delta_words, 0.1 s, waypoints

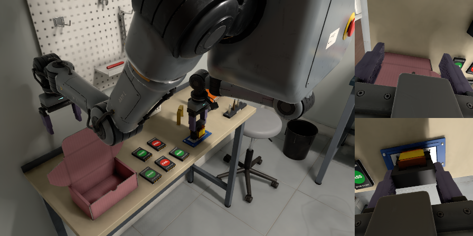R 88 657 948, 0 100 0, 66 0 75, 65. L -388 524 759, 0 100 0, 66 0 75, 94. Base. Camera 732, 0 55 83, 100 0 0

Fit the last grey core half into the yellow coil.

R down 8 open 15 L up 1 B500501500
